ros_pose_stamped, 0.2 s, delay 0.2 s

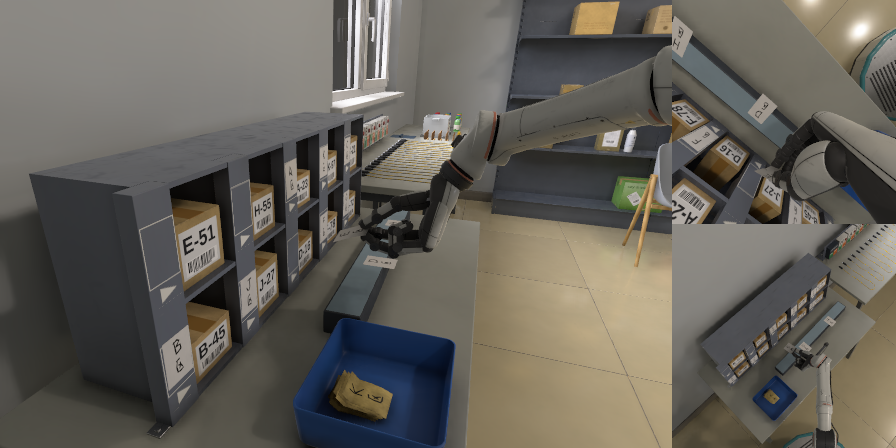R 698 -293 175, 91 29 -29, -27 -11 -96, 0, tips 21 54 177, 33 73 178, 9 77 178, -14 57 91, -30 56 82. Base. Camera 357 410 485, 48 -80 -36, -85 -52 1
pose: {position: {x: 0.6980, y: -0.2934, z: 0.1745}, orientation: {x: -0.656, y: 0.464, z: -0.357, w: 0.477}}
gripper: {position: 0.0001}
thumb: {thumb_x: 0.0212, thumb_y: 0.0536, thumb_z: 0.1767}
index: {index_x: 0.0335, index_y: 0.0731, index_z: 0.1777}
middle: {middle_x: 0.0085, middle_y: 0.0768, middle_z: 0.1780}
ring: {ring_x: -0.0137, ring_y: 0.0572, ring_z: 0.0913}
little: {little_x: -0.0303, little_y: 0.0559, little_z: 0.0825}
base: {forward: 0.0000, left: 0.0000, turn_left: 0.000}

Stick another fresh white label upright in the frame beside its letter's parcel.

pose: {position: {x: 0.6947, y: -0.1991, z: 0.2082}, orientation: {x: -0.628, y: 0.439, z: -0.383, w: 0.516}}
gripper: {position: 0.0000}
thumb: {thumb_x: 0.0213, thumb_y: 0.0536, thumb_z: 0.1767}
index: {index_x: 0.0333, index_y: 0.0734, index_z: 0.1783}
middle: {middle_x: 0.0085, middle_y: 0.0767, middle_z: 0.1779}
ring: {ring_x: -0.0138, ring_y: 0.0573, ring_z: 0.0920}
little: {little_x: -0.0297, little_y: 0.0559, little_z: 0.0828}
